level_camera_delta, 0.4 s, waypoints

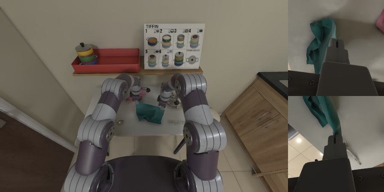R 141 674 478, 0 100 0, 42 0 91, 2. L -56 675 534, 0 100 0, 8 0 100, 2. Base. Head 0 48. Camera 832, 0 75 67, 100 0 0

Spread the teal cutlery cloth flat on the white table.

R496456482500489500498 L491455471499499501498 B500500500
